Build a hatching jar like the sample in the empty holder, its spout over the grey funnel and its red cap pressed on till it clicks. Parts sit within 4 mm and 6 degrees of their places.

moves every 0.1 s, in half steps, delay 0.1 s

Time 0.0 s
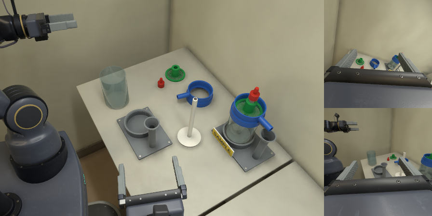C551 R492637320484507598599498516110e462571237 L433618429593507535535464414110e354578343

hold
B497504500
B489514500
B480525500
B477529500
B480525500
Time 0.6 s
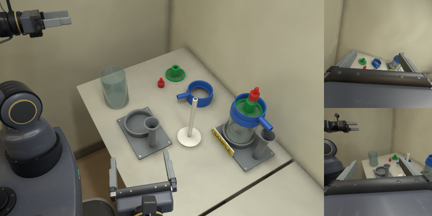C551 R485637325484507598599498516110e456570241 L426617435593507535535464414110e349578348

R502500498 B489514500
hold
hold
L502498498
hold
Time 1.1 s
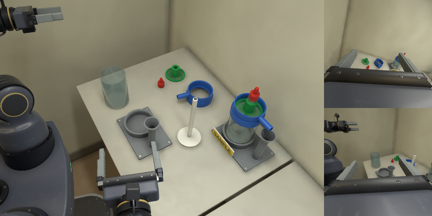C551 R480637329484507599599498516110e449571247 L421618439593507535535464414110e342578353

hold
hold
hold
R510500510496504494460 L516520493500500504500
R521502525493510486460 L535542487500500510500
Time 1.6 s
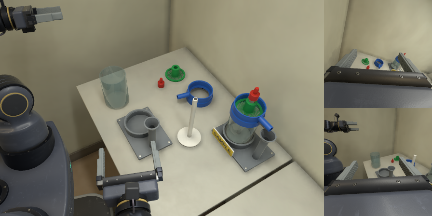C551 R481637330485508599599496515110e449570247 L422619438593508535536464414110e342577354

R534502543489518480460 L551564482497500518500
R546502554487524477500 L559580478497500526500
R554502560485528479500 L559584478497500532500
R559504566483530483460 L557582478497500536500
R561504568482532489460 L549574482495498536500
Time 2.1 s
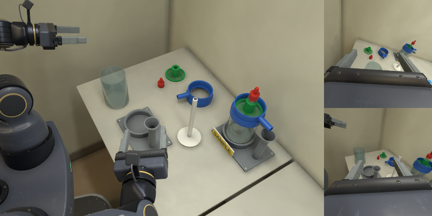C551 R491638343506520598598480498073e448569250 L435637434589529535543470415110e344574363

R563506569482534495500 L543570486495498536500
R559506566482534503500 L535564487497500536500
R557510564482534507500 L530562489496500538500
R554514558482532511500 L528558491496500538500
R548516552481530517500 L524554493495500536500
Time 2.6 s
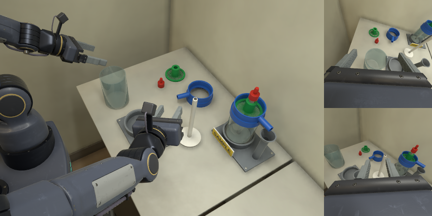C551 R508640362534536587594477473040e453569260 L446656431573559533552483416110e355567378

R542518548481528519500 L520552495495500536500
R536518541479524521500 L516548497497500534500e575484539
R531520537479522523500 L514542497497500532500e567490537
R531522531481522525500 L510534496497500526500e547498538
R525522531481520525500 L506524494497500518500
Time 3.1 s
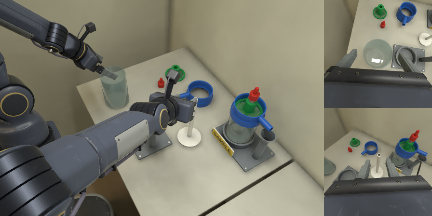C551 R518646375542559569589489455040e460571274 L452669430551581530555496417110e374562390

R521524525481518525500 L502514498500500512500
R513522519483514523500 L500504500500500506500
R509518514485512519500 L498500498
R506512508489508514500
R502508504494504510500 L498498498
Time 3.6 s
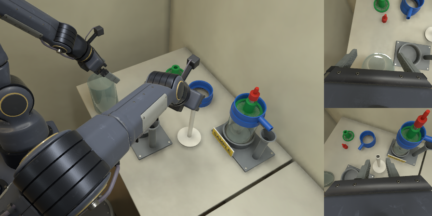C551 R523652381536577552583499444040e468578284 L452672430544585529555500417110e379563395

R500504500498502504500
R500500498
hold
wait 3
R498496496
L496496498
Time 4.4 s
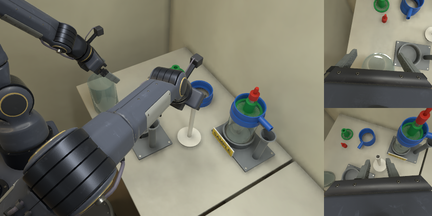C551 R523653381535579550582500443040e470580286 L452672430544585529555500417110e379563395

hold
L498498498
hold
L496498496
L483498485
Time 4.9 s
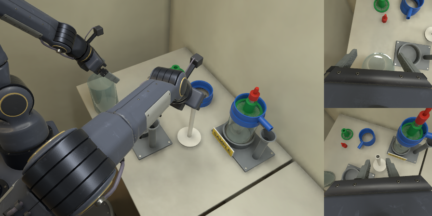C551 R523653381535579550582500443040e470580286 L452672430544585529555500417110e378563395

L469502475
L461510468
L461522466
L475526477
L494526492
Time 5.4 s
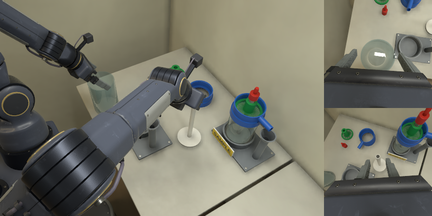C551 R523653381535579550582500443040e470580286 L444675423544585529555500417110e375562390

L504524502
L506524504
L508526504
L510528504502500500500
L510528504
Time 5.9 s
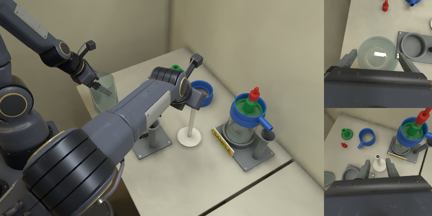C551 R523653381535579550582500443040e470580286 L446683424544585529555500417110e383563398

L506522502
L504514500
hold
hold
hold
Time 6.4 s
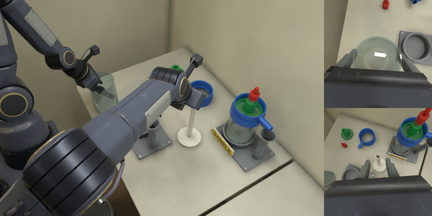C551 R523653381535579550582500443040e470580286 L447687425544585530555501417110e391565405

L498498500500500500480
hold
hold
hold
hold
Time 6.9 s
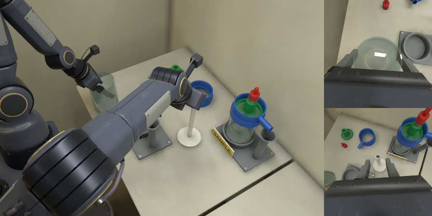C551 R523653381535579550582500443040e470580286 L447687425544585530555501417100e391565404

hold
L498492498
L498476496500504500500
L500462496500506500500
L504460492500506500500
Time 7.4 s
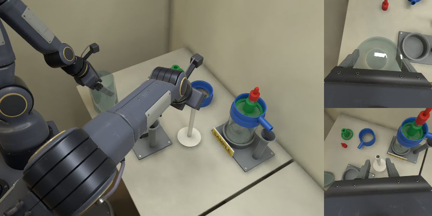C551 R523653381535579550582500443040e470580286 L447684425544585529554500416098e388564402

L515462487500508498500
L523466481500510498500
L527468479502512500500
L525468477502512500500
L531470471500514500500
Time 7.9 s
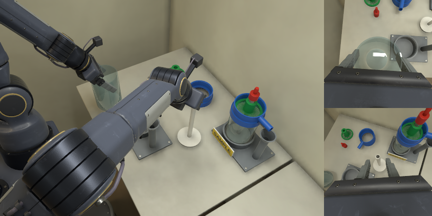C551 R523653381535579550582500443040e470580286 L453675421547585525546501411098e379563396

L554472454500520500500
L576478439500526500500
L587484431500528498500
L585494433498526498500
L577504437498524500500
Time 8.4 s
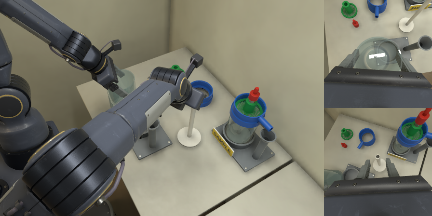C551 R523653381535579550582500443040e470580286 L471670407551585515527501404098e385564400

L560514448500522500500
L537518467500516498500
L519518483500512498500
L504510492500506500500
hold
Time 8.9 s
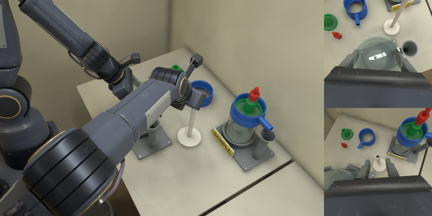C551 R523653381535579550582500443040e470580286 L484674398553585506511500401098e401566405

hold
L496500498
L498510498e512506508
L498520498
L498522500
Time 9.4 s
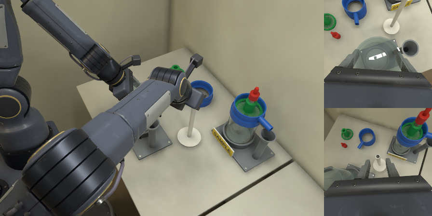C551 R523653381535579550582500443040e470580286 L484676398553585506511500401098e403566406

L496522498502500500500
L496524498
L498526498
L498522498
L498514498
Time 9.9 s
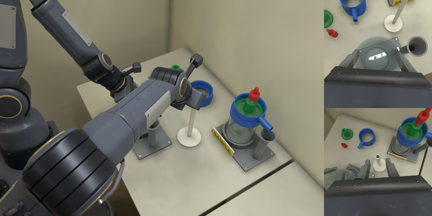C551 R523653381535579550582500443040e470580286 L484683398553585507511501401098e409569408

hold
hold
L498498498500500498500
hold
hold
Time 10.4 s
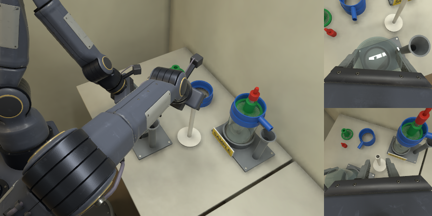C551 R523653381535579550582500443040e470580286 L484685398553584506511501401098e411570410

R504518506
R509540514
R513554521
R513556521
R511550518
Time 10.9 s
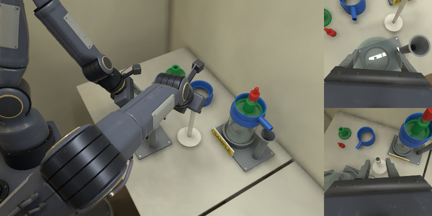C551 R526662385535579550582500443040e473583290 L484685398553585506511500401098e411570410

R509542514e511522530
R508530508
R504518506
R502508500
hold
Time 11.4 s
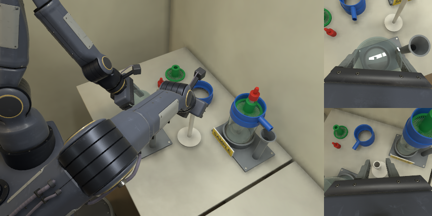C551 R528671388535579550582500443040e476589296 L484685398553585506511500401098e411570410

hold
R498498498498500500467 L498500500500500500512
hold
R498498500500500500500
hold
R498498498
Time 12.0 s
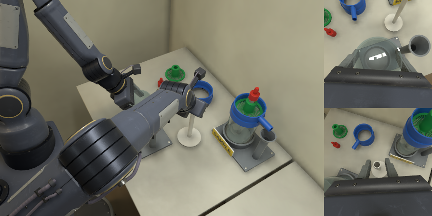C551 R528671388535580550582500443030e476589297 L484685398553585506511500401098e411570410

hold
L498494498
L488474498
L482452497502500500500
L486444503
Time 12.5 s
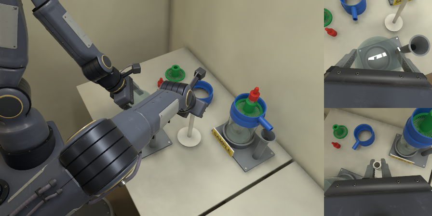C551 R528671388535580550582500443015e476589297 L483683398553585506511500401110e409569408

L496446510500502500500
L499448514e448496504
R498484498 L519458531500506500500
R498460498500498500500 L548472556500510498500
R496432500500496500500 L571486569498512498500
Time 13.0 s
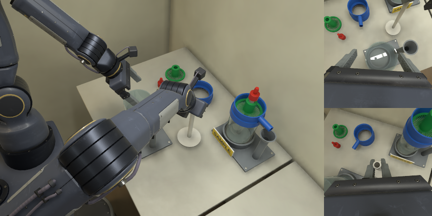C551 R528669388535580550582500443015e476588295 L484668404553584505508501400110e396566407

R494410502500492500500 L577496571500512498500
R486398503502490500500 L577504569500514498500
R478396503502490500500 L579510567500518496500e545564582
R468402507500490498500 L580518563500520496500e540582592
R455408512500490498500 L580524561500520496500e543592588
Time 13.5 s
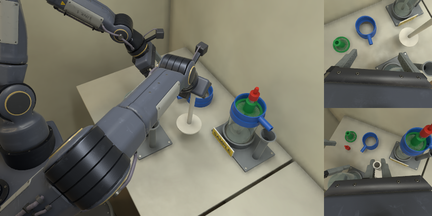C551 R526647389531580552586500449015e473584289 L504669422555584497496500400110e406577422

R441416514500490500500 L580534555500520494500
R427424517502488500500 L580542547500522494500
R419444519502490500500 L577554533500526494500
R409458522500490500500e466476505 L573566523500528494500
R403474524500488500500e466478509 L562570510500526494500
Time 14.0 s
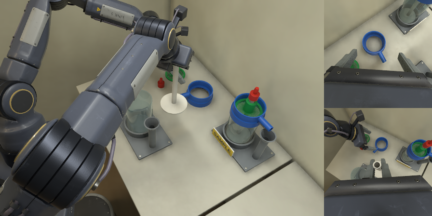C551 R509626393526579555590500457015e466577287 L525680437556581485475499403110e419604442

R401486524500488500500 L546566498500524496500
R411498520500488500500 L530552489500518496500
R425510517500490500500 L518536489500512496500
R446516510500492500500 L510520492500508498500
R466518505500494500500 L504506494
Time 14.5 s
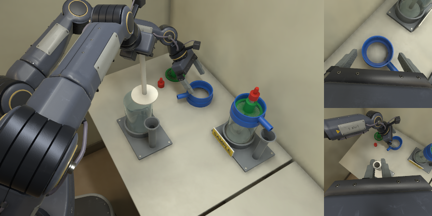C551 R485624400520579557594500467015e458572289 L537696438555579473457500410110e430626445

R484514499
hold
R498498498500498500500
hold
hold
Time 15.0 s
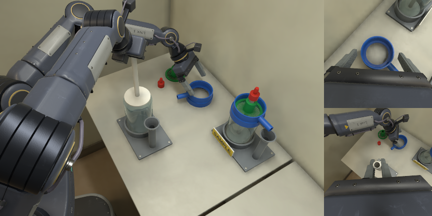C551 R480627401518580558595500470015e458572289 L537697438555579472455500411110e431628445

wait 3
L498496496
hold
hold
R498500498
R500510498502500500500
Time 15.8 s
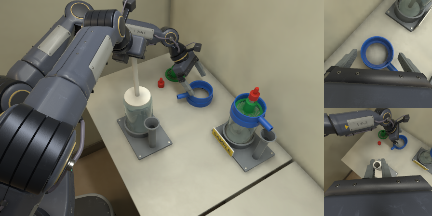C551 R480627401518580558595500470015e458572290 L537697437555579472455500411110e431627445

R500522498
R498524496
R496524496
R498536496
R498552498
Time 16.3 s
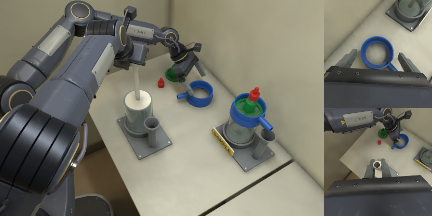C551 R481634401518579558596500470015e459573290 L537697437555579472455500411110e431627445

R498560498
R498564496
R498564496e503508522
R498562498
R496562498
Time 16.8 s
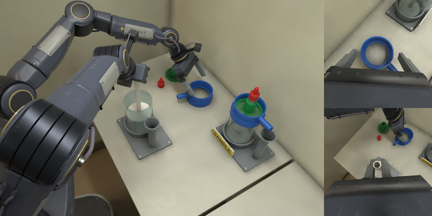C551 R481651401518579558596500470015e460575294 L537697437555579472455500411110e431627445

R498558496
R498550496
R498538496
R498524496
R498516496
